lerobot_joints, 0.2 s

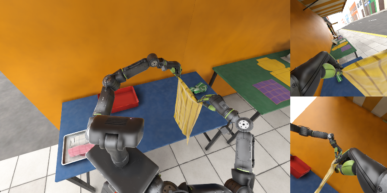R joints 74 48 -42 89 132 -55 -43, 521 -122 1306, 20 75 -63, 18 61 77, 0, tips 15 50 122, 24 56 127, 2 49 126, -12 47 122, -28 49 109. L joints 109 34 -82 70 98 -52 14, 648 100 1299, 22 -36 -91, -83 42 -37, 0, tips 13 -42 125, 22 -51 126, 6 -52 126, -13 -47 122, -28 -49 110. Torso joints 475. Base. Camera -54 -201 1909, 51 43 -74, 64 -77 -2
{"right_j1.pos": 74.0, "right_j2.pos": 48.2, "right_j3.pos": -42.0, "right_j4.pos": 88.6, "right_j5.pos": 132.4, "right_j6.pos": -54.7, "right_j7.pos": -42.6, "right_grip.pos": 0, "right_thumb_x.pos": 15.0, "right_thumb_y.pos": 49.9, "right_thumb_z.pos": 122.4, "right_index_x.pos": 23.7, "right_index_y.pos": 55.6, "right_index_z.pos": 126.9, "right_middle_x.pos": 1.7, "right_middle_y.pos": 48.9, "right_middle_z.pos": 126.3, "right_ring_x.pos": -12.0, "right_ring_y.pos": 47.0, "right_ring_z.pos": 121.8, "right_little_x.pos": -28.0, "right_little_y.pos": 49.1, "right_little_z.pos": 108.9, "left_j1.pos": 108.5, "left_j2.pos": 33.6, "left_j3.pos": -82.2, "left_j4.pos": 69.6, "left_j5.pos": 98.4, "left_j6.pos": -52.1, "left_j7.pos": 13.9, "left_grip.pos": 0, "left_thumb_x.pos": 12.7, "left_thumb_y.pos": -42.4, "left_thumb_z.pos": 125.4, "left_index_x.pos": 22.3, "left_index_y.pos": -50.8, "left_index_z.pos": 125.9, "left_middle_x.pos": 6.4, "left_middle_y.pos": -51.9, "left_middle_z.pos": 126.4, "left_ring_x.pos": -12.5, "left_ring_y.pos": -47.1, "left_ring_z.pos": 122.0, "left_little_x.pos": -28.0, "left_little_y.pos": -49.3, "left_little_z.pos": 109.6, "t1.pos": 475.0, "forward.pos": 0.0, "left.pos": 0.0, "turn_left.pos": 0.0}

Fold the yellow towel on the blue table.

{"right_j1.pos": 74.0, "right_j2.pos": 48.3, "right_j3.pos": -42.0, "right_j4.pos": 88.5, "right_j5.pos": 132.5, "right_j6.pos": -54.8, "right_j7.pos": -42.7, "right_grip.pos": 0, "right_thumb_x.pos": 19.5, "right_thumb_y.pos": 78.1, "right_thumb_z.pos": 105.5, "right_index_x.pos": 18.8, "right_index_y.pos": 32.0, "right_index_z.pos": 116.0, "right_middle_x.pos": 5.2, "right_middle_y.pos": 36.8, "right_middle_z.pos": 119.1, "right_ring_x.pos": -12.0, "right_ring_y.pos": 47.6, "right_ring_z.pos": 121.9, "right_little_x.pos": -27.9, "right_little_y.pos": 49.7, "right_little_z.pos": 108.9, "left_j1.pos": 108.5, "left_j2.pos": 33.5, "left_j3.pos": -82.2, "left_j4.pos": 69.4, "left_j5.pos": 98.4, "left_j6.pos": -52.1, "left_j7.pos": 13.8, "left_grip.pos": 0, "left_thumb_x.pos": 19.8, "left_thumb_y.pos": -82.9, "left_thumb_z.pos": 104.4, "left_index_x.pos": 18.2, "left_index_y.pos": -27.8, "left_index_z.pos": 114.4, "left_middle_x.pos": 5.1, "left_middle_y.pos": -38.8, "left_middle_z.pos": 119.3, "left_ring_x.pos": -12.5, "left_ring_y.pos": -47.1, "left_ring_z.pos": 122.0, "left_little_x.pos": -27.9, "left_little_y.pos": -49.3, "left_little_z.pos": 109.6, "t1.pos": 475.0, "forward.pos": -1.4, "left.pos": 1.6, "turn_left.pos": -0.3}
